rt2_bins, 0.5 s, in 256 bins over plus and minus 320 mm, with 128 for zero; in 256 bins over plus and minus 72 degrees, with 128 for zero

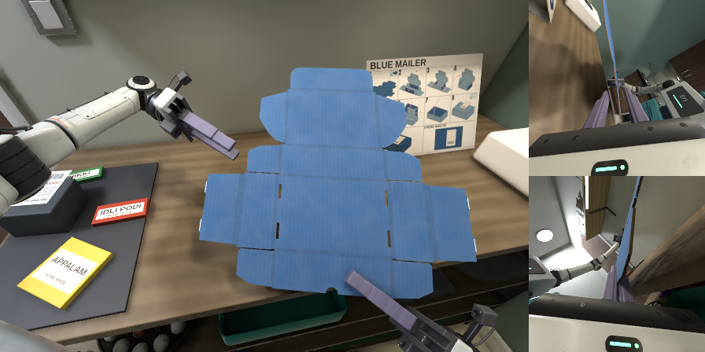R 381 -55 56, 20 92 33, 60 16 -79, 3. L 508 236 183, -19 -95 -25, -49 -13 86, 38. Base. Head 20 42. Camera 149 29 473, 70 26 -67, 34 -94 0

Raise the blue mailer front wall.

0 128 128 128 128 128 128 255 131 108 128 128 127 128 185 128 128 128 128 128
